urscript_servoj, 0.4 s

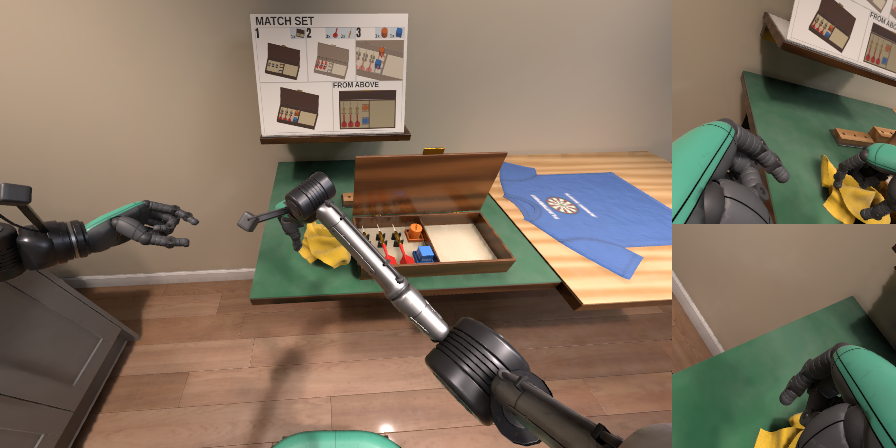R joints 41 -3 -42 90 12 -81 17, 520 103 84, 2 1 -100, 87 49 2, 28, tips 15 17 124, 15 77 125, 6 43 74, -10 40 66, -21 39 59. L joints 65 97 -81 114 163 -24 -17, 454 284 179, 8 -87 -49, -99 -10 1, 24, tips 15 -19 125, 15 -74 125, 6 -43 74, -10 -41 66, -22 -39 59. Torso joints 273. Base. Head 0 39. Camera 127 0 511, 72 -1 -70, -1 -100 0
servoj([0.7219, -0.0556, -0.7370, 1.5631, 0.2079, -1.4164, 0.3041]) # right
rq_move(181) # right
set_thumb([0.015, 0.017, 0.124]) # right
set_index([0.015, 0.077, 0.125]) # right
set_middle([0.006, 0.043, 0.074]) # right
set_ring([-0.010, 0.040, 0.066]) # right
set_little([-0.021, 0.039, 0.059]) # right
servoj([1.1386, 1.6995, -1.4145, 1.9880, 2.8467, -0.4162, -0.2917]) # left
rq_move(190) # left
set_thumb([0.015, -0.019, 0.125]) # left
set_index([0.015, -0.074, 0.125]) # left
set_middle([0.006, -0.043, 0.074]) # left
set_ring([-0.010, -0.041, 0.066]) # left
set_little([-0.022, -0.039, 0.059]) # left
set_torso([0.273])
set_base([0.000, 0.000, 0.0000])
set_head([-0.0073, 0.6743])

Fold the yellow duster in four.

servoj([0.7079, -0.0131, -0.7980, 1.6104, 0.1252, -1.3701, 0.4268]) # right
rq_move(200) # right
set_thumb([0.015, 0.022, 0.124]) # right
set_index([0.015, 0.072, 0.125]) # right
set_middle([0.007, 0.043, 0.074]) # right
servoj([1.1405, 1.7040, -1.4176, 1.9863, 2.8532, -0.4216, -0.2992]) # left
rq_move(189) # left
set_base([0.000, 0.000, -0.0001])
